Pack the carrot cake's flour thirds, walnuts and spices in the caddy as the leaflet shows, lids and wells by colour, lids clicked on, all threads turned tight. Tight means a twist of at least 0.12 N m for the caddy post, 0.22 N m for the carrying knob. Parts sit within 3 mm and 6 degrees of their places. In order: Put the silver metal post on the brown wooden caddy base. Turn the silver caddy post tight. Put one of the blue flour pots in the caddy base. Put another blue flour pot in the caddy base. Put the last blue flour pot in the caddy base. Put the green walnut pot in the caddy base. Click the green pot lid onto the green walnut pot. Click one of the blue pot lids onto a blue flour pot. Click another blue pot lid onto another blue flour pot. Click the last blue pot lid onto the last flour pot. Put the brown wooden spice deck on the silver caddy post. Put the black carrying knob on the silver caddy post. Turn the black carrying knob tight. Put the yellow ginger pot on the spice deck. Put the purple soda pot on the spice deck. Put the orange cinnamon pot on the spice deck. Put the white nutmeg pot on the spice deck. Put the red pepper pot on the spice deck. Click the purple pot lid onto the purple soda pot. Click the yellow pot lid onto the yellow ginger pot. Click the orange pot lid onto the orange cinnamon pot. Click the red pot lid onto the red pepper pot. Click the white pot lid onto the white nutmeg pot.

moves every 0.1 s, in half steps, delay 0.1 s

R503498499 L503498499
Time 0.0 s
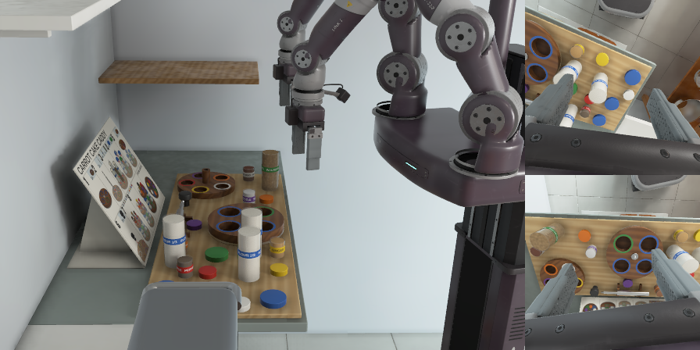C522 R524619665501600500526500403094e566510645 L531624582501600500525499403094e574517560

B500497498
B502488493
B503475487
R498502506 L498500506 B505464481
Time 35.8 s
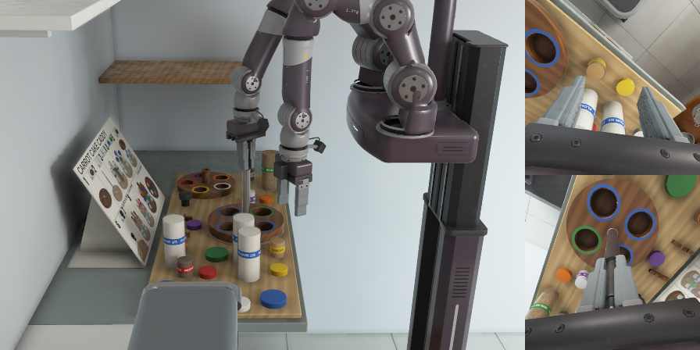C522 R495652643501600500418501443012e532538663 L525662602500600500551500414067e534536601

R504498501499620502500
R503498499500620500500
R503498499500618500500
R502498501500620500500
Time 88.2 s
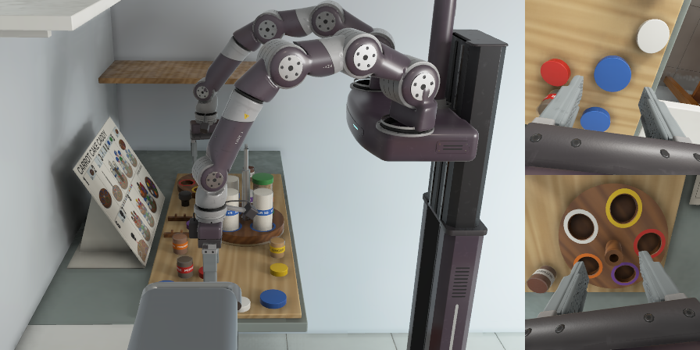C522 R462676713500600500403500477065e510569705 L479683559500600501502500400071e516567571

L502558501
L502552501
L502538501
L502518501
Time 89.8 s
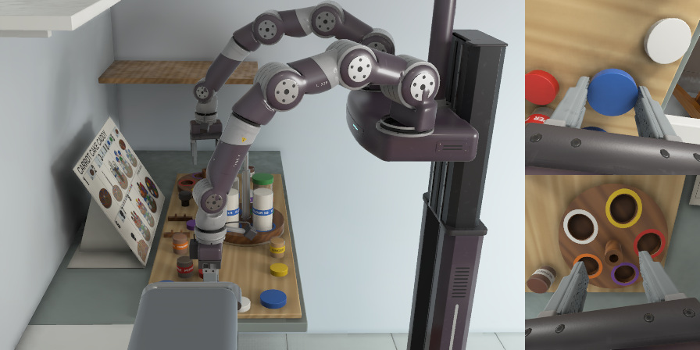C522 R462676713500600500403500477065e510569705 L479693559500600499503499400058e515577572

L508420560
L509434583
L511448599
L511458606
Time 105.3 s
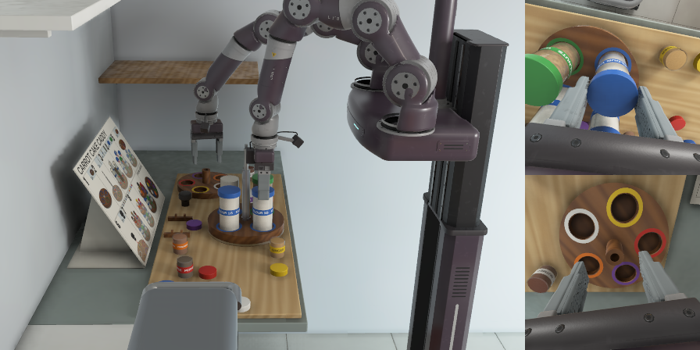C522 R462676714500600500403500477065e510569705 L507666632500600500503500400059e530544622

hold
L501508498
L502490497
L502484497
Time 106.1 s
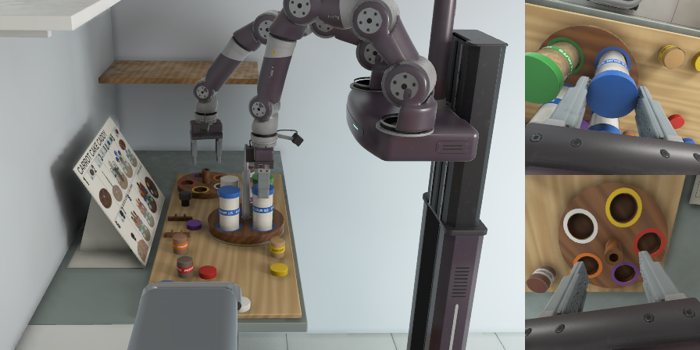C522 R462676714500600500403500477065e510569705 L507665632500600499503499400059e531543622

hold
L502504497
L505510496
L504508498
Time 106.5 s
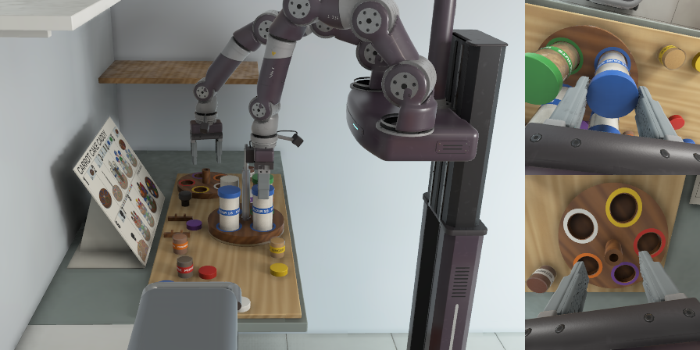C522 R462676714500600500403500477065e510569705 L507666632500600499503499400059e530543622

hold
L503498499
hold
L503498499500500500513
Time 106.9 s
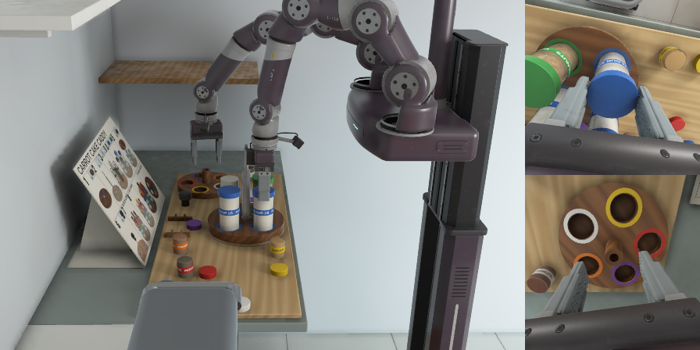C522 R462676714500600500403500477065e510569705 L508667632500600499503499400059e530544622

hold
hold
hold
L501496498
L501482498
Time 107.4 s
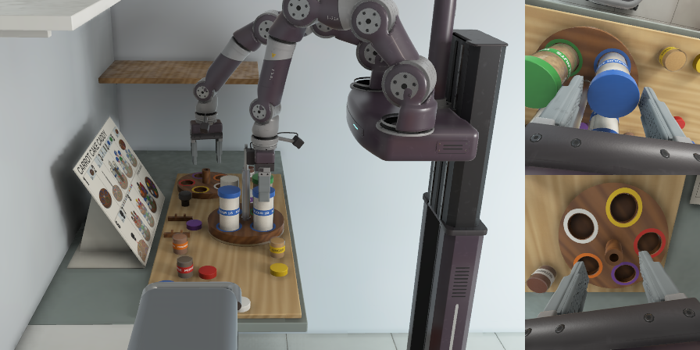C522 R462676714500600500403500477065e510569705 L508667632500600499502499400072e530544622

L501466496
L491444482502500501500
L479432464501500503500
L461460440499500504500
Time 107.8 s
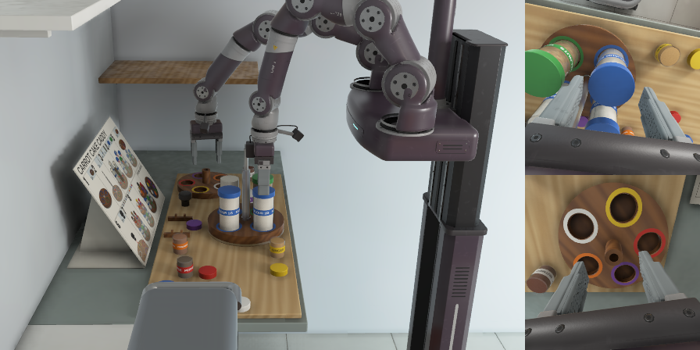C522 R462676714500600500403500477065e510569705 L507662631500600499502499400072e532538620

L444500422498500506500
L435524413500500507500
L437534412500500507500
L438536413497500508500
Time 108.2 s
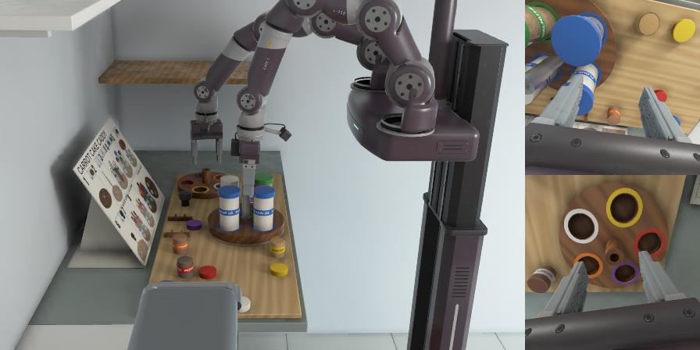C522 R462676714500600500403500477065e510569705 L496657616496600500502500400072e529538609

L440536414497500508500
L440534414499500509500
L439534411499500509500
L438536413499500509500
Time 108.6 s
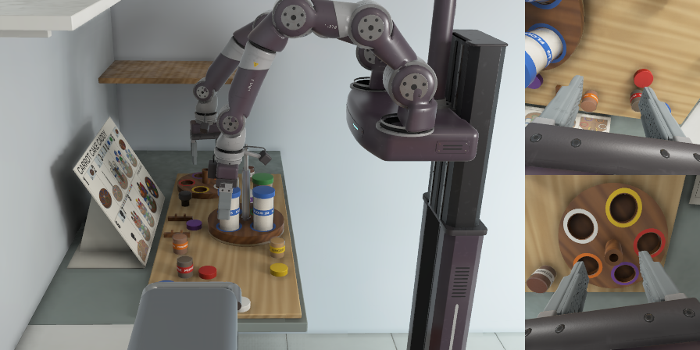C522 R462676714500600500403500477065e510569705 L482665598491600500502500400072e521547597

L438538413499500509500
L440536414498500511500
L440534414498500511500
L442534418499500509500
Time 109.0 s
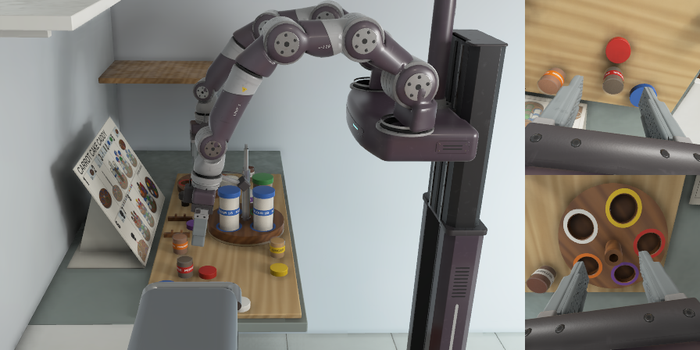C522 R462676713500600500403500477065e510569705 L468673580486599500502501400072e516559586

L446532423497500508500
L458524440498500506500
L474514461498500506500
L489506481
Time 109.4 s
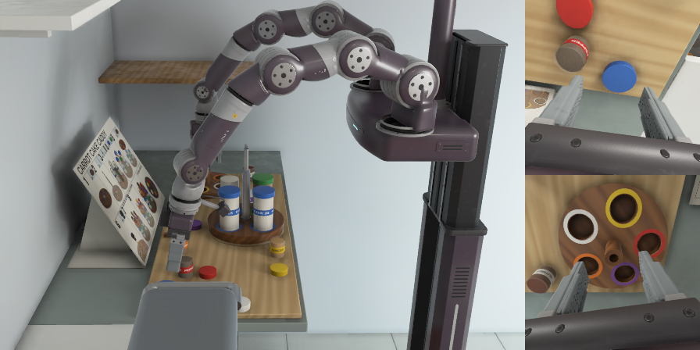C522 R462676713500600500403500477065e510569705 L457680564482598500502501400072e514573577

L499500494
hold
hold
hold
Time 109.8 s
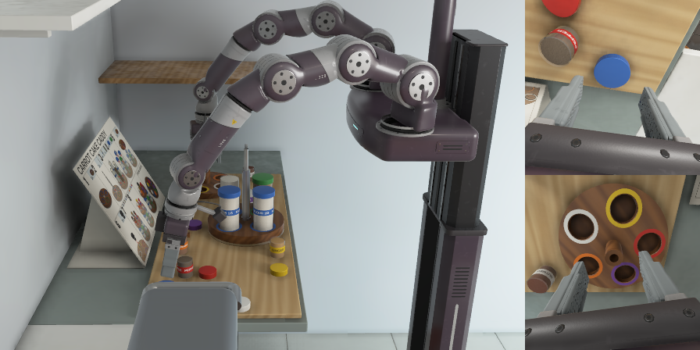C522 R462676713500600500403500477065e510569705 L455681562480598500502500400072e514575575

hold
L502498501
hold
L502498501
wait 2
L499516502
L496534499500498500500
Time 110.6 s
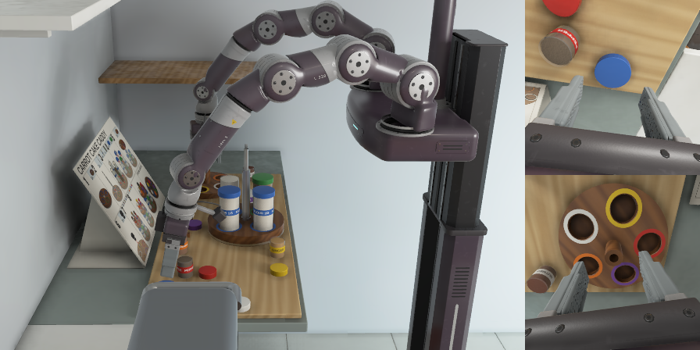C522 R462676713500600500403500477065e510569705 L455681562480598499502500400072e514575576

L493550500
L490556501
L491550499500500500500
L494536498
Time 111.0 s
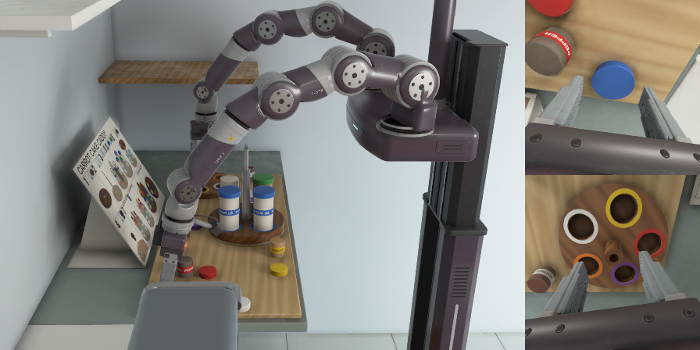C522 R462676713500600500403500477065e510569705 L453691562481598499503500400072e513587576

L497518501
hold
hold
hold
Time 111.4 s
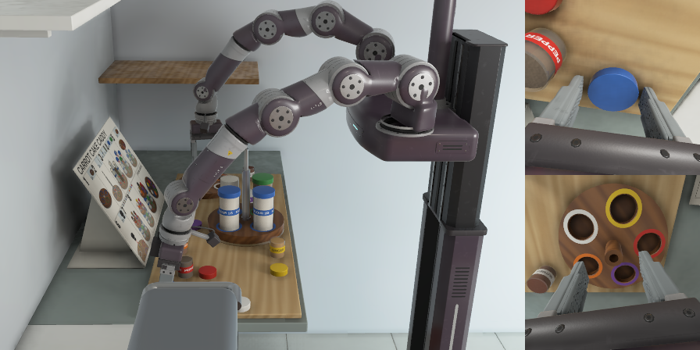C522 R462676713500600500403500477065e510569705 L452697562481598499503500400072e513594576

L503498499500500500460
L503498499500500500460
L503498499500500500460
L502498501502500501490
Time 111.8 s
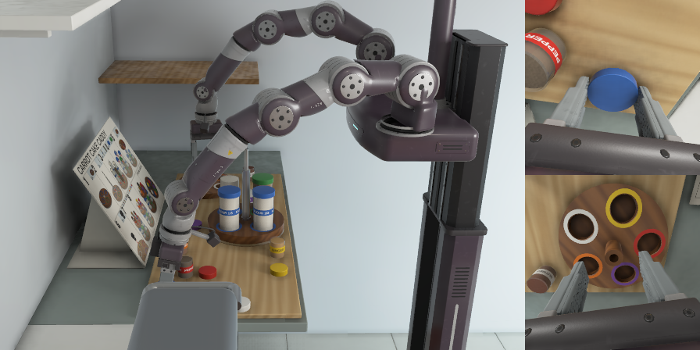C522 R462676713500600500403500477065e510569705 L452697562481598499503500400058e513594576

L503494502502500501490
L504480501500500500490
L502460504
L505434521500492500500
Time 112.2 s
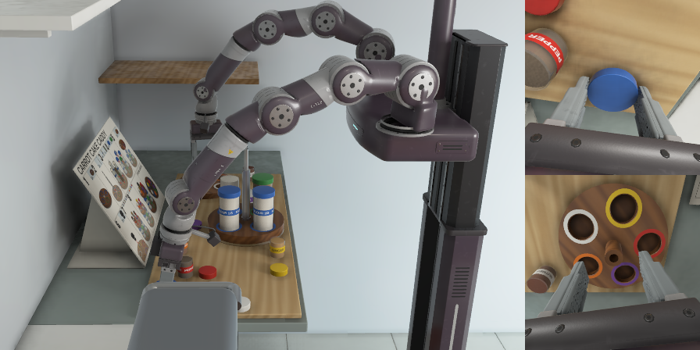C522 R462676713500600500403500477065e510569705 L452695562480598500503500400058e513592576

L509416540501484498500
L512422568501474496500
L515442592502466494500
L518460606503462495500
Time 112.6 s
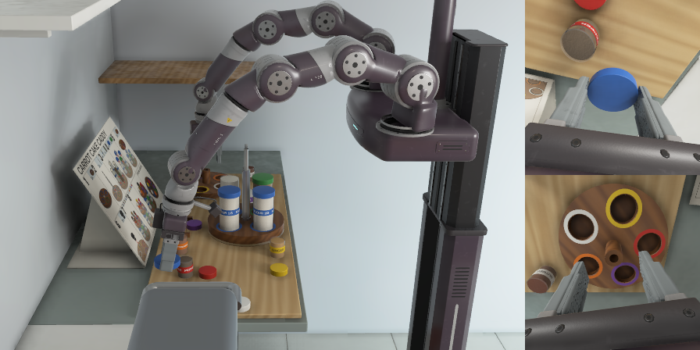C522 R462676713500600500403500477065e510569705 L453680570481598497514500401058e513574581

L517466610503460495500
L517470610502458497500
L517470610502458497500
L517470610502458497500
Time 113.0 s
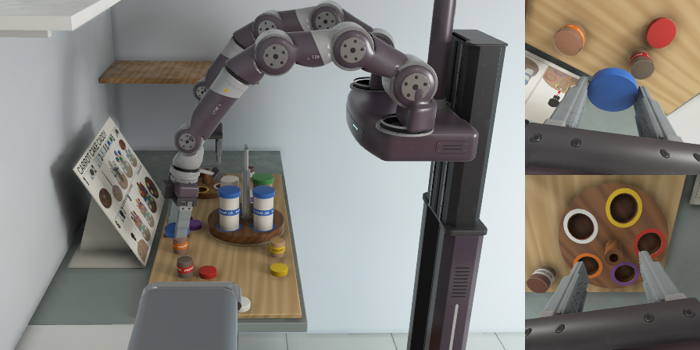C522 R462676713500600500403500477065e510569705 L455673590484599494539500408058e513565597

L517470610501458498500
L520470610501458498500
L523470609500458500500
L532470606498458499500
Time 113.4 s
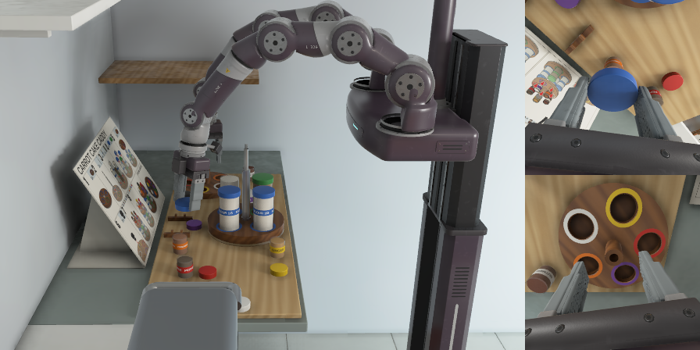C522 R462676714500600500403500477065e510569705 L459667614488599489566500425058e515561612

L543470601498458499500
L557470594500458500500
L570470586499460502500
L577474576499462502500
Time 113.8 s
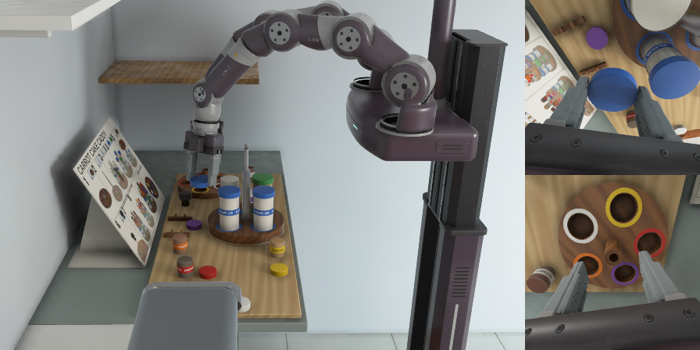C522 R462676714500600500403500477065e510569705 L468660639492598484588500453058e521557626

L577478564498466499500
L558494543498478499500
L533512522500488500500
L514512507
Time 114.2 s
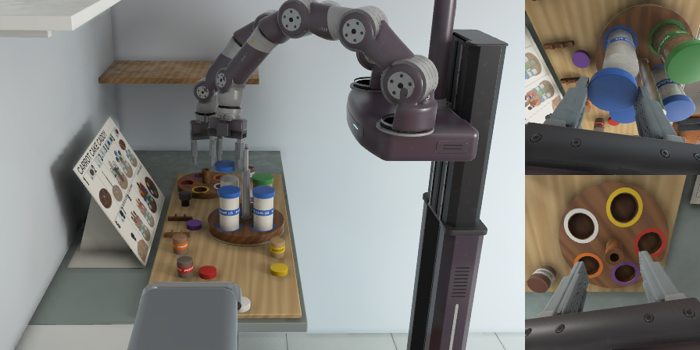C522 R462676714500600500403500477065e510569705 L482656653495598481597500475058e528552636

L506504499501498498500
hold
hold
hold
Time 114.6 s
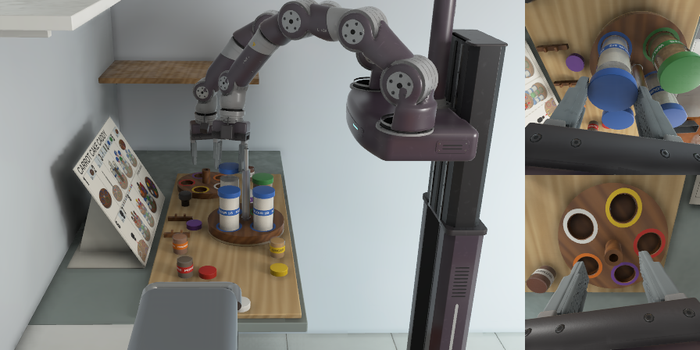C522 R462676714500600500403500477065e510569705 L484658654496598481597499477058e528553636

hold
hold
L502498497
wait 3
L504506498
L502514497
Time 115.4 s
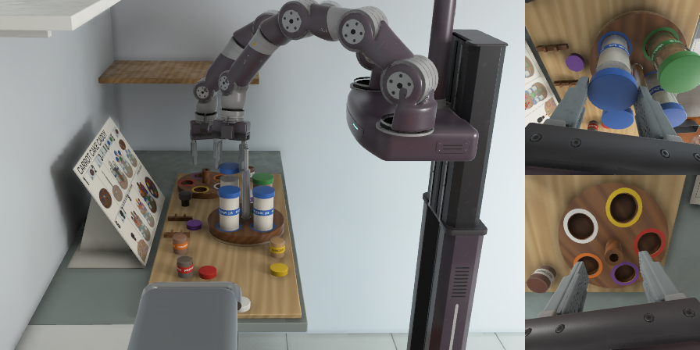C522 R462676714500600500403500477065e510569705 L484658654496598481597499477058e528553636

L501516498
L501516498
L501518498
L502520497
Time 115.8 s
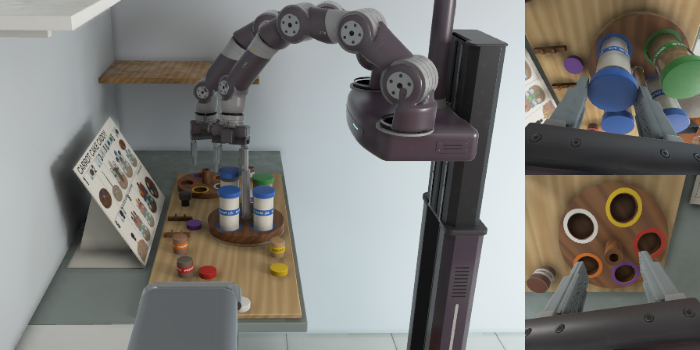C522 R462676714500600500403500477065e510569705 L484661654496598481597499477058e528556637

L503512499
hold
hold
L502498497
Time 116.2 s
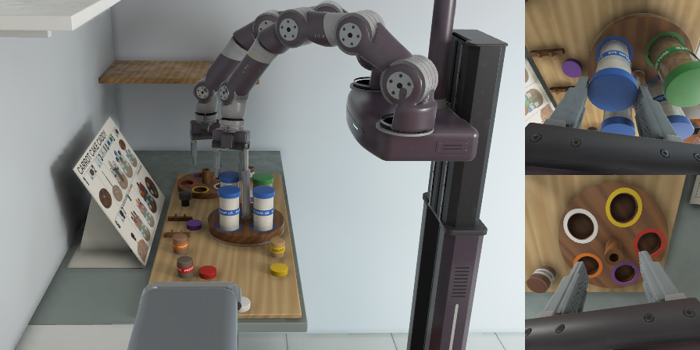C522 R462676714500600500403500477065e510569705 L484664654496598481597500477058e527558637

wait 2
R501516498500500500477 L504508498
R498536499 L504518498
R498548499 L501518498
R500552500 L503518499
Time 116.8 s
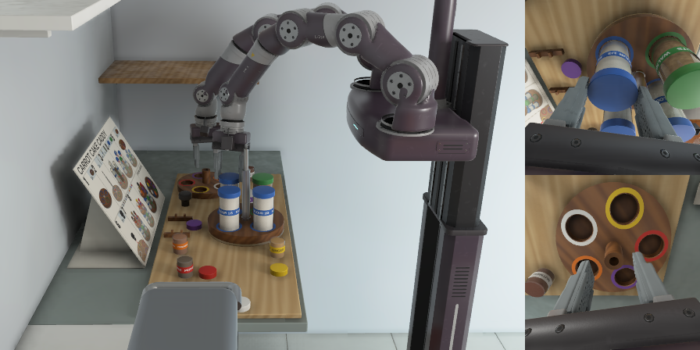C522 R462679714500600500403500477051e510573705 L484665653496598481597500477058e527559637

R500552500
R498542499 L504514498
R501524498 L504502498
R501506498 L504488498
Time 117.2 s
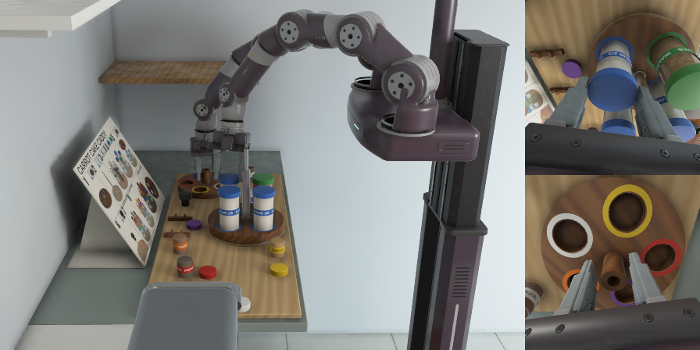C522 R462690714501600500403501477042e509583705 L484666654496598481597500477058e527560638

L504486498
hold
L504494498
hold
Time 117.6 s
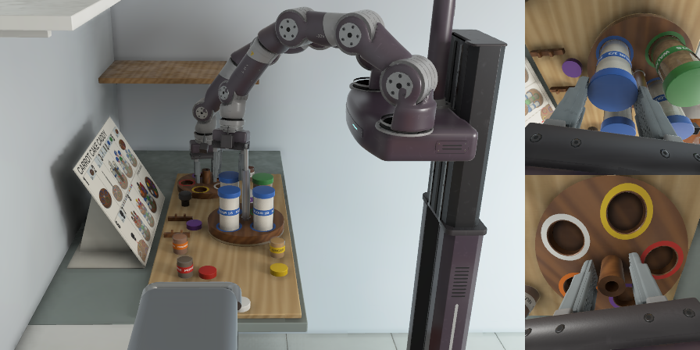C522 R461692714500600500403500477042e509583705 L484664654496598481597500477058e527558637

hold
L503498499500500500500
hold
R502496497
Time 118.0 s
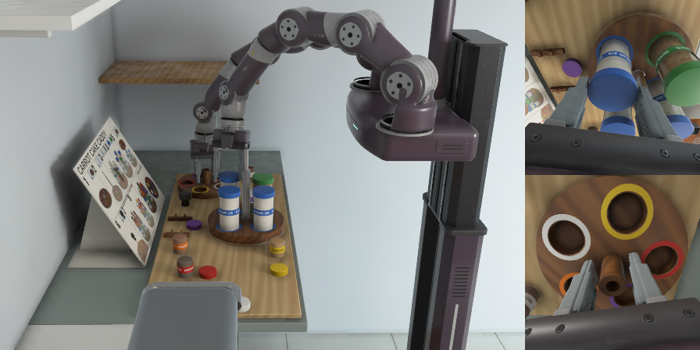C522 R462692714500600500403500477042e509583705 L484664654496598481597500477058e527558637

hold
hold
hold
L502502497
L503508495
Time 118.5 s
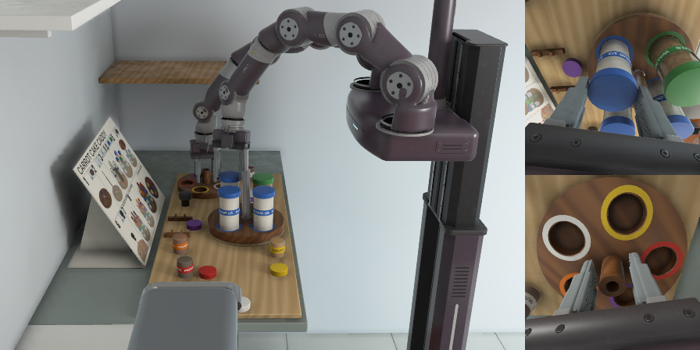C522 R462692713500600500403500477042e509583705 L484664654496598481597500477058e527558637

L502506497
hold
hold
R503498499500500500460 L502498497500500500512
R503498499500500500460
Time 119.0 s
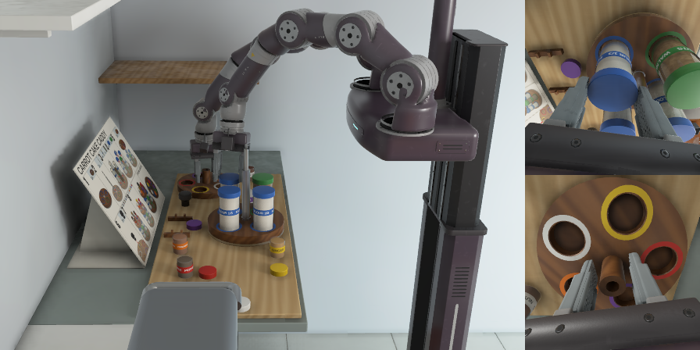C522 R462692713500600500403500477042e509583705 L484666653496598481597500477058e527559637

R502498497500502500463
hold
R504490498 L503490499
R503474499 L502476501
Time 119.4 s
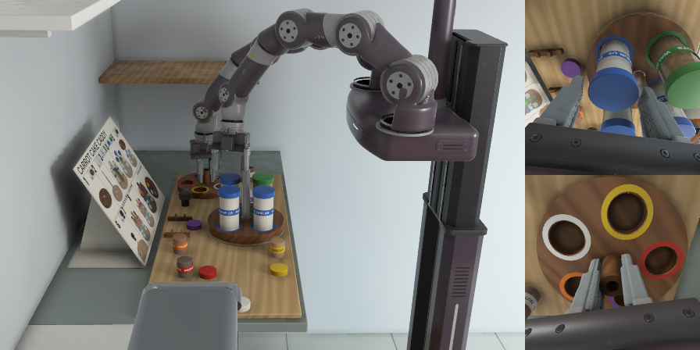C522 R462692714500600500403500478025e509583705 L484666653496598481597499477070e527559637

R501448498 L517460504
R501418498 L542448506503502499500
R502396497 L568454507503504499500
R504388498 L591476508504506498500
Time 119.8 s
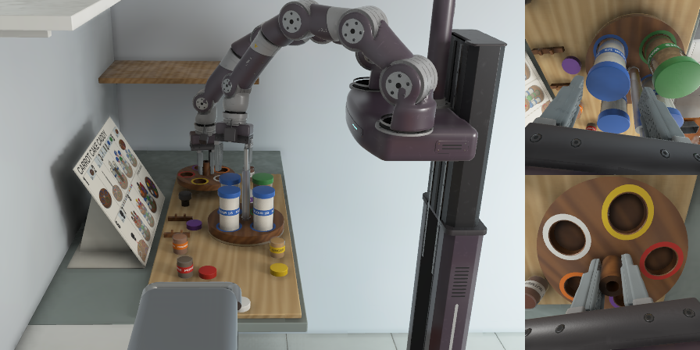C522 R462685714500600500402500478025e510574705 L486660654496598481597500477070e530552637

R504388498 L606496504504506498500
R502388497 L607502495505508496500
R505390489500502500500 L597502471506510494500
R510392478500504500500 L577504439508510496500
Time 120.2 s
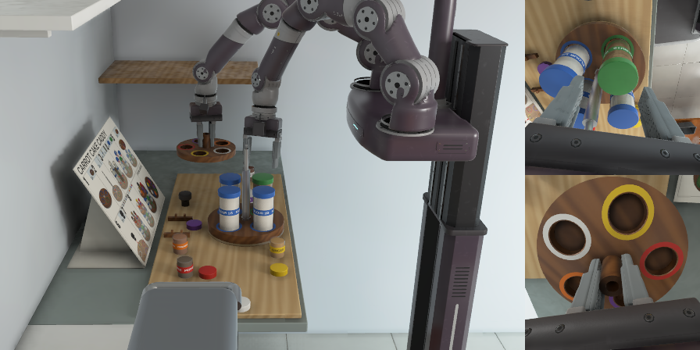C522 R462659713500600500402500478025e514555704 L508656655496599485596500472070e541542638

R521402458498510499500 L554504413509512494500
R531416436499516497500 L526502400509512494500
R537434419501522498500 L507502394508510496500
R541450410500524500500 L497502394507510497500
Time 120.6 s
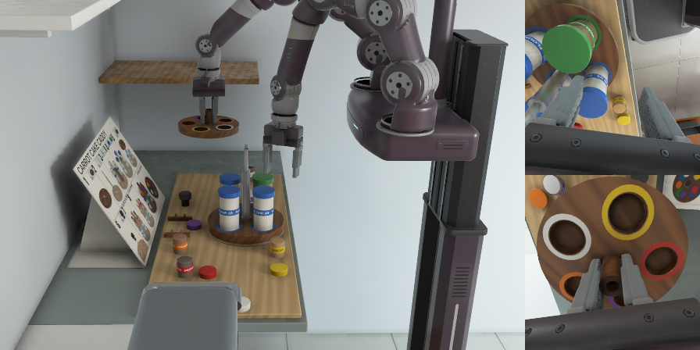C522 R465641707499600500401499483025e521539699 L519656642498600491593499464070e543535628

R545460408498526499500 L495508396506510499500
R546464406498526499500 L493516399506510499500
R548464404498526499500 L494530412504508498500
R548464404498526499500 L494548431503508499500
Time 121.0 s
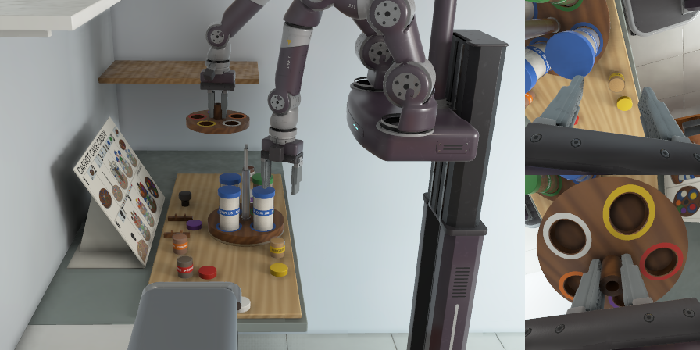C522 R475630686499600501400499504025e530529689 L518659617499600498590500456070e536534613

R546464406498526499500 L496562452
R546466406498526499500 L497570472500502500500
R549466405498526499500 L499564487
R549464405498528499500 L498548496
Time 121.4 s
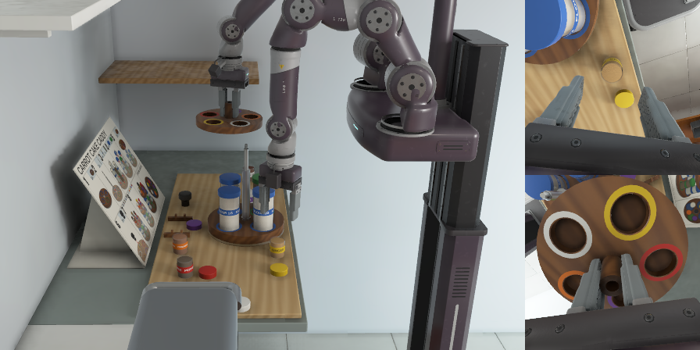C522 R484624666499600501403499523024e538523680 L517671606500600500588500453070e527545605

R547472409498526499500 L500528500
R544488414498524499500
R534506436498518499500
R518520466498510499500
